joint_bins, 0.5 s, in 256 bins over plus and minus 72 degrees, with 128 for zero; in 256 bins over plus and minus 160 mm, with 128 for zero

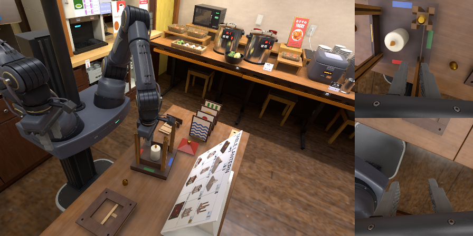R joints -1 -20 -3 129 -22 72 -21, 241 -283 312, 0 0 -100, 45 -89 -1, 42. L joints -40 48 -7 92 -19 59 59, 425 -20 192, -3 12 -99, 19 -97 -13, 18. Torso joints 585. Base. Camera 733 -510 772, -30 74 -61, 89 45 11

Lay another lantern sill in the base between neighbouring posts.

128 128 128 128 128 128 128 98 143 108 124 151 121 118 108 41 128 128 128 128
